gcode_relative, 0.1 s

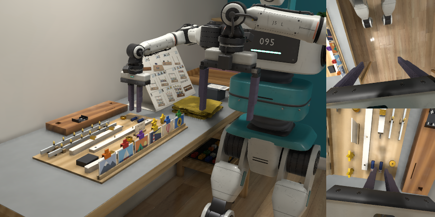R 99 -569 61, 0 1 -100, 2 -100 -1, 28. L 440 -5 262, 0 0 -100, 0 100 0, 128. Base. Camera 1330 347 574, -81 -50 -31, -54 84 3

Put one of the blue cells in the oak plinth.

T1 G91 G1 X0.5 Y0.0 Z-0.1 A-0.2 B0.4 C0.5 S27.8
